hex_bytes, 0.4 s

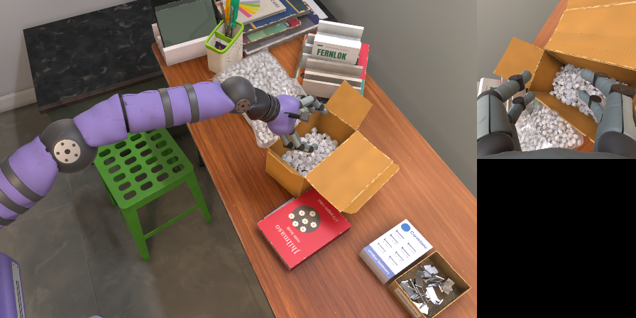R 173 759 591, 73 66 18, -27 52 -81, 72, tips 18 -44 146, 18 44 147, -18 44 147, -18 -44 147. Camera 917, -1 83 55, 100 1 0

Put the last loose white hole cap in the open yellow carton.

9B46A04207F582F6C96E5800800800800800800800800800800800800
